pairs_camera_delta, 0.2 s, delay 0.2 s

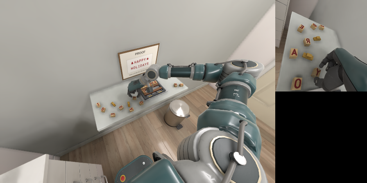R -22 32 622, 1 64 77, -100 -3 4, 16, tips 15 25 124, 15 68 125, 6 44 74, -10 40 66, -21 39 59. Camera 1381, 0 -64 -77

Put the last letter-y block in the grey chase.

position x=+0 y=+7 z=+8 rotation rx=+0.0 ry=+0.1 rz=+0.0 grip=-1 thumb thumb_x=+0 thumb_y=+1 thumb_z=+0 index index_x=+0 index_y=-1 index_z=+1 middle middle_x=+0 middle_y=+0 middle_z=+0 little little_x=+0 little_y=+0 little_z=+0
